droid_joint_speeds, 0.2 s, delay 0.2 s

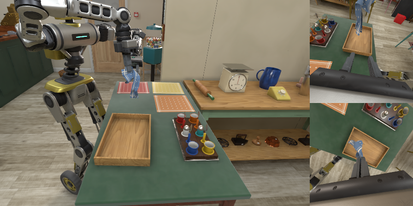R joints 122 24 -112 92 -68 78 -8, 480 -90 325, 13 0 -99, 92 -36 12, 2. L joints 78 74 -95 136 75 -25 0, 368 106 228, 37 -74 -57, -89 -45 0, 40. Torso joints 427. Base. Camera 909 -700 543, -38 80 -46, 89 45 4

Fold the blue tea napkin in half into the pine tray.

[0.00, -0.19, 0.08, -0.15, 0.26, 0.15, 0.35, 1.00, -0.13, 0.01, -0.14, -0.10, 0.28, 0.47, -0.51, 0.64, 0.000, 0.000, 0.000, 0.00]
